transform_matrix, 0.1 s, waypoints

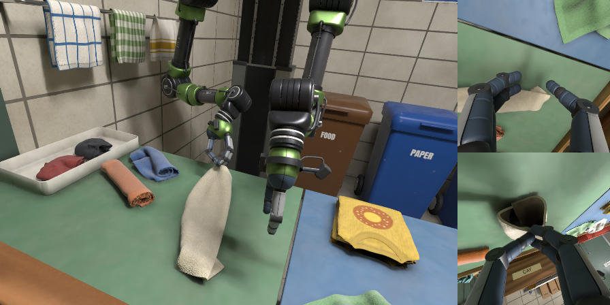R 310 -4 882, 62 33 -71, -19 94 28, 0, tips 0 -7 145, 12 4 147, -12 0 146. L 588 223 946, 0 0 -100, 98 20 0, 39, tips 0 29 145, 12 -28 147, -12 -28 147. Base. Camera 1011 264 1273, -86 -29 -43, -36 93 8
right matrix: -0.761 -0.187 0.621 0.310 0.040 0.942 0.333 -0.004 -0.648 0.278 -0.709 0.882; gripper: 0.000; thumb: 0.000 -0.007 0.145; index: 0.012 0.004 0.147; middle: -0.012 0.000 0.146
left matrix: -0.205 0.979 0.000 0.588 0.979 0.205 0.000 0.223 0.000 0.000 -1.000 0.946; gripper: 0.039; thumb: 0.000 0.029 0.145; index: 0.012 -0.028 0.147; middle: -0.012 -0.028 0.147
base: 0.000 0.000 0.000

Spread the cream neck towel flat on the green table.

right matrix: -0.760 -0.184 0.624 0.310 0.045 0.942 0.332 -0.003 -0.649 0.281 -0.707 0.883; gripper: 0.001; thumb: 0.000 0.004 0.141; index: 0.012 -0.005 0.143; middle: -0.012 -0.007 0.142
left matrix: -0.205 0.979 0.001 0.600 0.979 0.205 0.000 0.218 0.000 0.001 -1.000 0.923
